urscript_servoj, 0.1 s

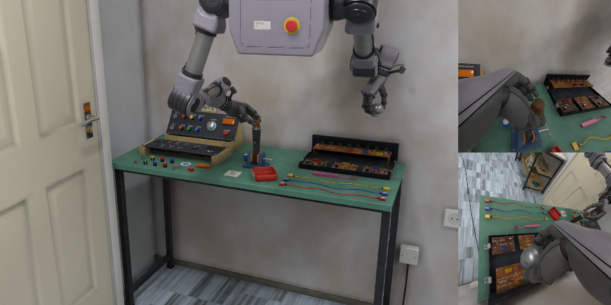R joints 46 0 51 17 -113 -131, 574 -259 254, 18 -19 -97, -68 68 -26, 43, tips 15 17 124, 23 75 125, 5 75 125, -12 43 55, -28 40 51. L joints -11 20 106 62 -53 7, 427 217 197, -1 -72 -69, -100 2 0, 39, tips 15 -20 124, 23 -74 125, 5 -74 125, -11 -40 66, -27 -38 60. Torso joints 651. Base. Camera -1547 -402 744, 89 33 -31, 35 -94 -1
servoj([0.8036, 0.0009, 0.8977, 0.2899, -1.9682, -2.2780]) # right
rq_move(140) # right
set_thumb([0.015, 0.017, 0.124]) # right
set_index([0.023, 0.075, 0.125]) # right
set_middle([0.005, 0.075, 0.125]) # right
set_ring([-0.012, 0.043, 0.055]) # right
set_little([-0.028, 0.040, 0.051]) # right
servoj([-0.1913, 0.3538, 1.8453, 1.0766, -0.9198, 0.1295]) # left
rq_move(150) # left
set_thumb([0.015, -0.020, 0.124]) # left
set_index([0.023, -0.074, 0.125]) # left
set_middle([0.005, -0.074, 0.125]) # left
set_ring([-0.011, -0.040, 0.066]) # left
set_little([-0.027, -0.038, 0.060]) # left
set_torso([0.651])
set_base([0.000, 0.000, 0.0000])

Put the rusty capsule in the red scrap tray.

rq_move(180) # right
set_thumb([0.017, 0.035, 0.121]) # right
set_index([0.022, 0.066, 0.123]) # right
set_middle([0.005, 0.066, 0.123]) # right
set_ring([-0.012, 0.042, 0.056]) # right
set_little([-0.027, 0.039, 0.052]) # right
rq_move(172) # left
set_thumb([0.015, -0.026, 0.124]) # left
set_index([0.023, -0.069, 0.125]) # left
set_middle([0.005, -0.070, 0.125]) # left
set_ring([-0.011, -0.040, 0.065]) # left
set_base([0.000, 0.000, -0.0002])
